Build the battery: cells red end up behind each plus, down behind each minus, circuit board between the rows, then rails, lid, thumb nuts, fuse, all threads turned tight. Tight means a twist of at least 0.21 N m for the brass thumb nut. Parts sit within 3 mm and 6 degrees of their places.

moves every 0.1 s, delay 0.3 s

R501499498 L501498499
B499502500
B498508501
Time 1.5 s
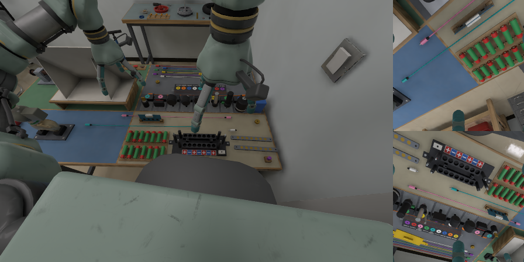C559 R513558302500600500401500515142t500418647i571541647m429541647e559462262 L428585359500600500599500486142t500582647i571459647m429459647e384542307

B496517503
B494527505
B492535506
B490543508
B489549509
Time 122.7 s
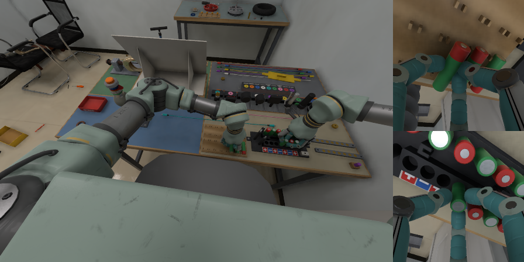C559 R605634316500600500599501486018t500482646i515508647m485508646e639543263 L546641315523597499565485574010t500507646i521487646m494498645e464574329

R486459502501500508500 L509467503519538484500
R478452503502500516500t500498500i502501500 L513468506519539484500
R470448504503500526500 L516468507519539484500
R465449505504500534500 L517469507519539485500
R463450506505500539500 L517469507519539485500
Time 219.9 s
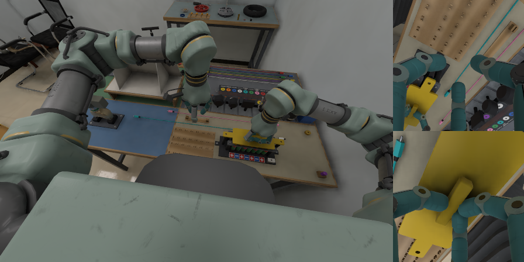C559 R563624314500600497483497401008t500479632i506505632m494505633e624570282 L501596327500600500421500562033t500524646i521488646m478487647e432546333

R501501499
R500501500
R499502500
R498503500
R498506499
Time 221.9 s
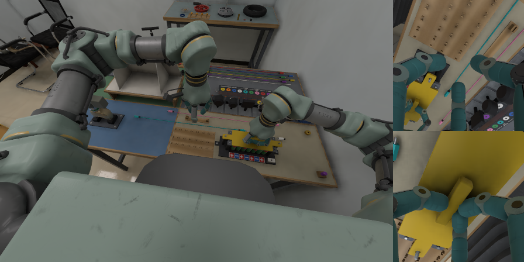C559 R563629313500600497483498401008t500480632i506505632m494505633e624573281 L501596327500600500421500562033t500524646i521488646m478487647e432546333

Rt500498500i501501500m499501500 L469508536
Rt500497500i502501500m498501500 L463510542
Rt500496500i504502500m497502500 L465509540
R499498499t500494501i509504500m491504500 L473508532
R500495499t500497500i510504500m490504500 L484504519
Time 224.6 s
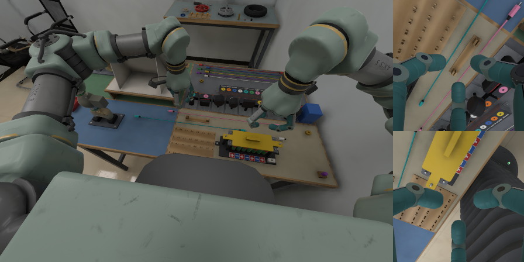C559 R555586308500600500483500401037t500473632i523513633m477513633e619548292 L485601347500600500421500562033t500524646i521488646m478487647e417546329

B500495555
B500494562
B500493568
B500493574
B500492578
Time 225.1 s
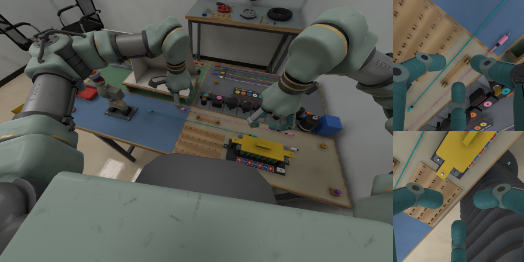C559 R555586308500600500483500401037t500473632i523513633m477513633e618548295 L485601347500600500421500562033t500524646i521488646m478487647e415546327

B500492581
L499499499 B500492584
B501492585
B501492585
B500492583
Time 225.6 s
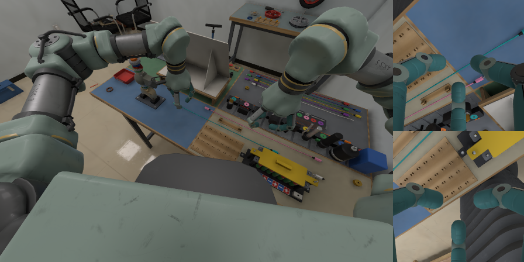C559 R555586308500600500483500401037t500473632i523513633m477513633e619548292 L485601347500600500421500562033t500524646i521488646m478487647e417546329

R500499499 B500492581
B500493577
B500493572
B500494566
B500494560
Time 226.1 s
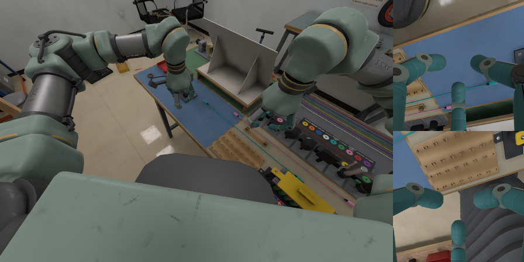C559 R555586308500600500483500401037t500473632i523513633m477513633e618548295 L485601347500600500421500562033t500524646i521488646m478487647e415546326

B500495552
B500496544
B500497535
B500497525
B500498515
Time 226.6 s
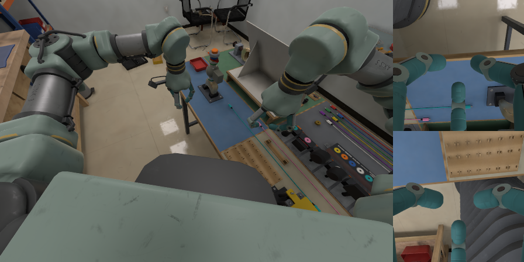C559 R555586308500600500483500401037t500473632i523513633m477513633e619548294 L485601347500600500421500562033t500524646i521488646m478487647e416546327

hold
hold
B500500500
R499501499 L499501499
R499507499e500508500 L499507499e501510501
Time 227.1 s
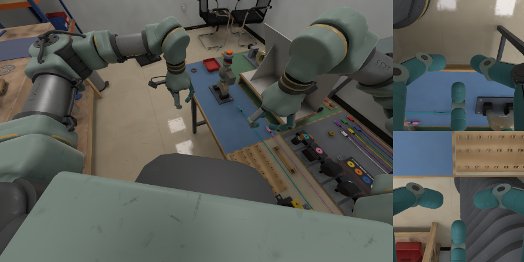C559 R555586308500600500483500401037t500473632i523513633m477513633e619548292 L485601347500600500421500562033t500524646i521488646m478487647e417546329

R500516499e500517500 L499516499e501517500
R500524499e500526500 L500525498e501526500
R500530499e500530500 L500529499e501529500
R499528499e500529500 L500528499e501530501
R499526499e500527500 L500525499e501527501
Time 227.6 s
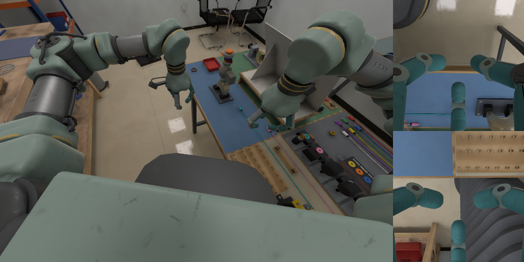C559 R555587308500600500483500401037t500473632i523513633m477513633e620551292 L485602347500600500421500562033t500524646i521488646m478487647e417548329

R499522499e500524500 L500523499e501525501
R500520498e500522500 L500520498e501523500
R500521498e500523500 L499521499e501524500
R500520499e500523500 L500520499e501524501
R500515499e499519501 L500515499e501519500
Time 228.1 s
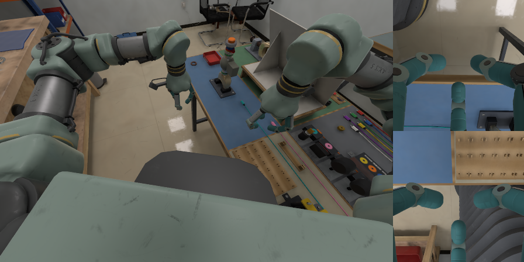C559 R555588308500600500483500401037t500473632i523513633m477513633e620550292 L485603347500600500421500562033t500524646i521488646m478487647e417547329

L500507499
R499501499
hold
hold
hold
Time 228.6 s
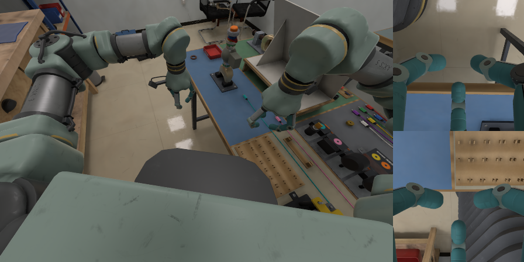C559 R555585308500600500483500401037t500473632i523513633m477513633e619548292 L485601347500600500421500562033t500524646i521488646m478487647e417545329

hold
R513502501500503499500
R528504504500507499500
R547507508501511498500
R558509510502514498500
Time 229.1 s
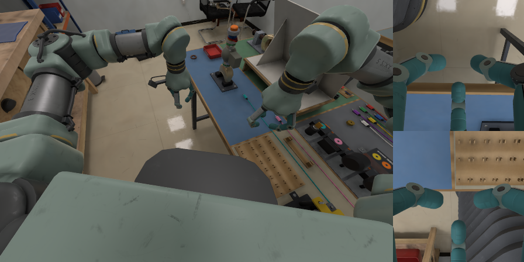C559 R556586309500600500483500402037t500473632i523513633m477513633e620548292 L485601347500600500421500562033t500524646i521488646m478487647e417546329

R567511512502516498500
R569511512502517498500
R570511513502517497500
R569510513502517497500
R569510513502517497500
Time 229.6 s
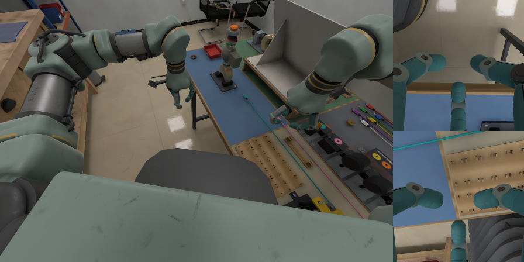C559 R582591314503600501461502408037t500473632i523513633m477513633e635548272 L485601347500600500421500562033t500524646i521488646m478487647e417546329

R569510513502517497500
R570511513503517497500
R569511513503517497500
R569512513503516497500
R568512513503516497500
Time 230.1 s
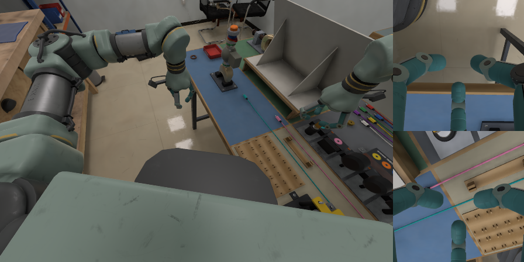C559 R615596320507600502438506422037t500473632i523513633m477513633e642549257 L485601347500600500421500562033t500524646i521488646m478487647e417546329

R568513513503516497500
R568514514503517497500
R567517514504517497500
R566519513504516497500
R563520513504515497500
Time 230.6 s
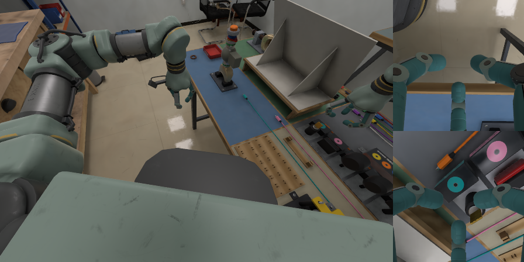C559 R647603327511599504420511441037t500473632i523513633m477513633e643551254 L485601347500600500421500562033t500524646i521488646m478487647e417546329

R559520513503514498500
R546517511503512498500
R531512508503508498500
R515505504502504498500
hold
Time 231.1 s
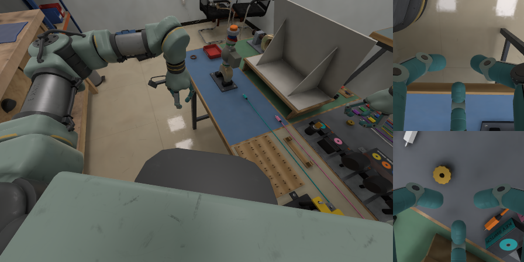C559 R677612332514599505409515462037t500473632i523513633m477513633e638555265 L485601347500600500421500562033t500524646i521488646m478487647e417546329

R499498500
hold
hold
hold
hold
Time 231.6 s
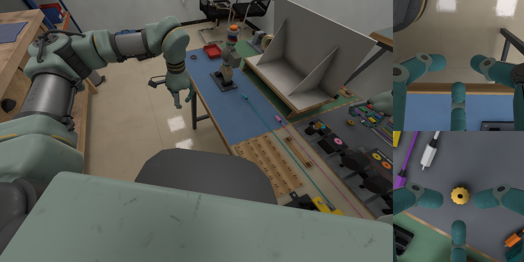C559 R681614333516598506408517466037t500473632i523513633m477513633e637555268 L485601347500600500421500562033t500524646i521488646m478487647e417546329

R497498499
R497498499
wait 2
R498504501
R497511502500500501500
R497519503
R498523502
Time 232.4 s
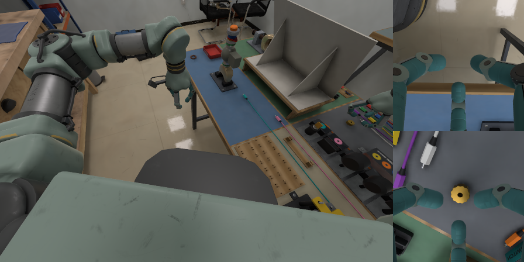C559 R681614333516598506408517466037t500473632i523513633m477513633e636556268 L485601347500600500421500562033t500524646i521488646m478487647e417546329

R499522502500500501500
R500518500
R500510499
R500505499
hold
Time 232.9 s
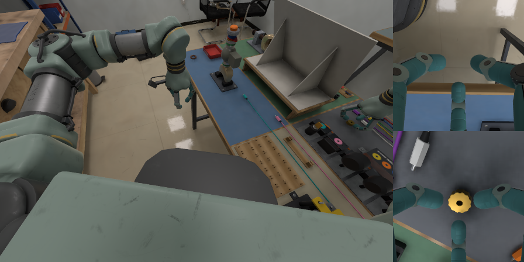C559 R680624335514599506407515466037t500473632i523513633m477513633e633560273 L485601347500600500421500562033t500524646i521488646m478487647e417546329

hold
hold
Rt500505500i497498500m503497500
Ri496497500m504497500
Rt500505500
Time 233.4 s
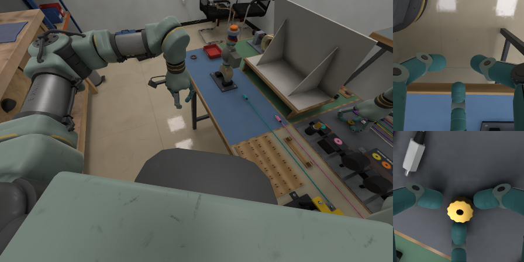C559 R681626335514599506407515466037t500473632i523513632m478514632e633561274 L485601347500600500421500562033t500524646i521488646m478487647e417546329

Rt500503500i496498500m504498500
Rt500503500i496498500m504498500
Rt500503500i500500501m504498500
Rt500499499i499500499m501499499
Rt500502498i495497497m505497497
Rt500505496i491495494m508495494
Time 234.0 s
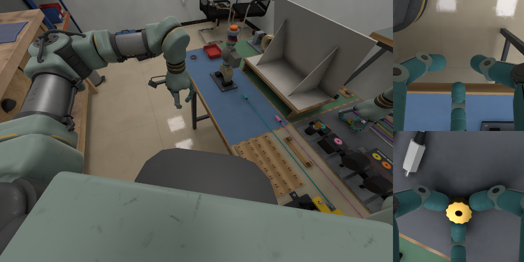C559 R681626335514599506407515466025t500480633i518510632m482510633e633561274 L485601347500600500421500562033t500524646i521488646m478487647e417546329

Rt500506496i490495494m509495494
hold
hold
Rt500505498
hold
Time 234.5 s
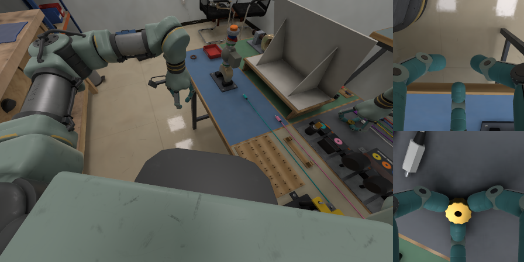C559 R681627335514599506407515466023t500480631i517509631m483509631e632561274 L485601347500600500421500562033t500524646i521488646m478487647e417546329

R498497498
hold
hold
hold
R498495498
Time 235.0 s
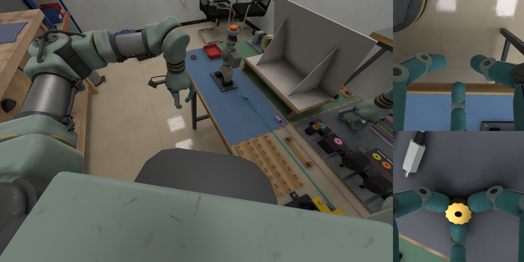C559 R681626335514599506407515466023t500481631i517509631m483509631e633561273 L485601347500600500421500562033t500524646i521488646m478487647e417546329

R498490498
R497479498
R494469498
R485460495499497500500
R472456493498494500500
R455459489498489501500
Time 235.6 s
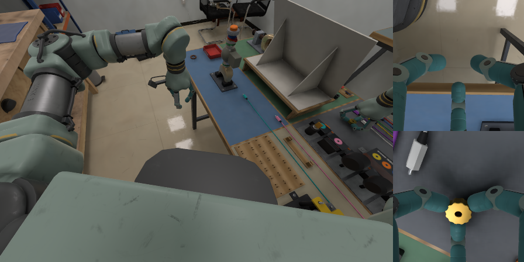C559 R681622335514599506407515466023t500481631i517509631m483509631e634558271 L485601347500600500421500562033t500524646i521488646m478487647e417546329

R443465486498487501500
R434471484497485502500
R432475484497484502500
R430479484497483503500
R429482484497483503500
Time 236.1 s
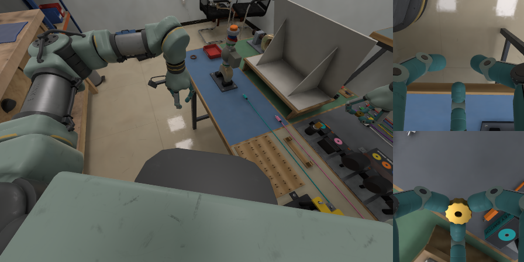C559 R664605331514599505413514453023t500481631i517509631m483509631e641551258 L485601347500600500421500562033t500524646i521488646m478487647e417546329

R428485484497483503500
R428487484497483502500
R428488484497483503500
R427488484497483503500
R427488484497483503500
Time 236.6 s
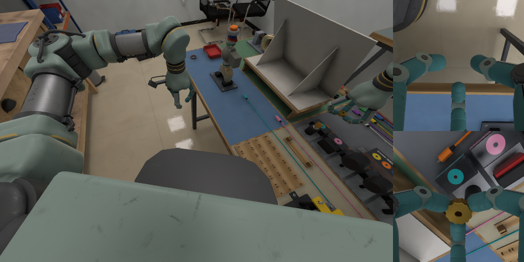C559 R632597324510599504428510431023t500481631i517509631m483509631e643548254 L485601347500600500421500562033t500524646i521488646m478487647e417546329

R427489484498483503500
R428489484498483503500
R428489484498483503500
R428489484498483503500e476504545 Le501501501
R429489484498483503500
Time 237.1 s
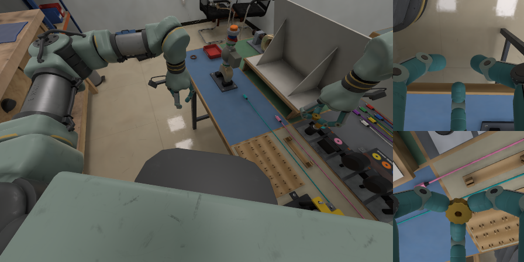C559 R599592317506600502449505414023t500481631i517509631m483509631e639547264 L485601347500600500421500562033t500524646i521488646m478487647e417546329

R432490485498484503500
R439491486499486502500
R454492489499490502500
R470494492499493501500
R486496496
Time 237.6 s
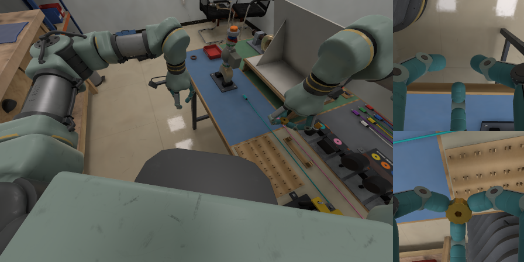C559 R568588310502600501473501404023t500481631i517509631m483509631e626549285 L485602347500600500421500562033t500524646i521488646m478487647e417546329

R495498498
R500499499500500501500
hold
hold
hold
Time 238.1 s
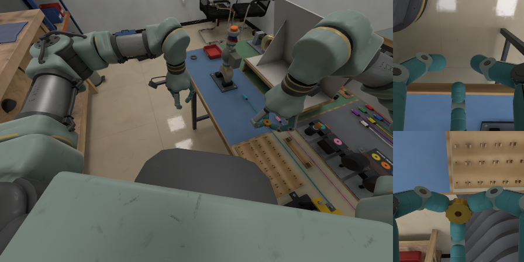C559 R557587308501600500481500402023t500481631i517509631m483509631e621548291 L485602347500600500421500562033t500524646i521488646m478487647e417546329

hold
R500499499
R501500499
hold
hold
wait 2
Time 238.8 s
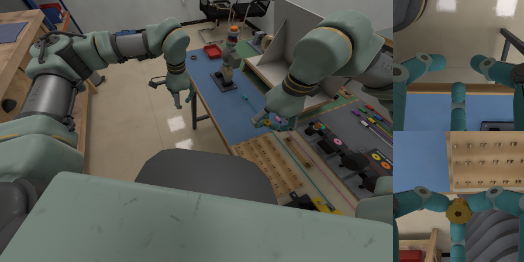C559 R557587308500600500481500402023t500481631i517509631m483509631e622549290 L485602347500600500421500562033t500524646i521488646m478487647e417546329

B500501496
B499502488
B499503478
B498504469
B498506460
Rt500504498m509496495 B497508451
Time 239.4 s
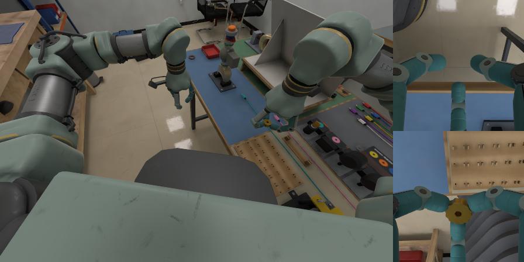C559 R558587308500600500481500402023t500481631i517509631m483509631e622549290 L485602347500600500421500562033t500524646i521488646m478487647e417546329

B497509443
B497510437
B497511431
B497511425
B497512420
